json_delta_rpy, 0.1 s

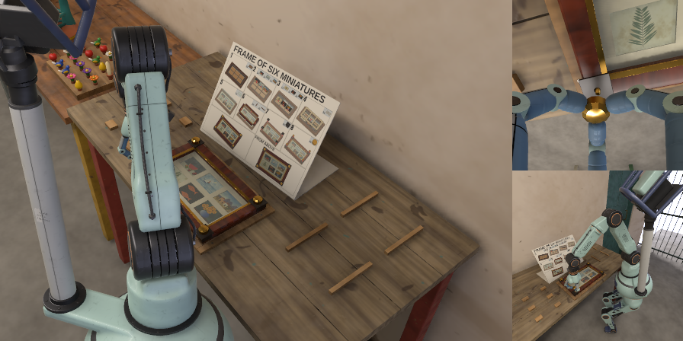R 364 254 74, 0 1 -100, -98 -20 0, 21, tips 0 -20 132, 16 8 132, -15 8 133. Base. Camera -608 -363 1075, 70 20 -69, 29 -96 1

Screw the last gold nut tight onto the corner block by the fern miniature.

{"arm": {"position": {"x": -1.0, "y": -0.3, "z": -8.2}, "grip": 0.04}}
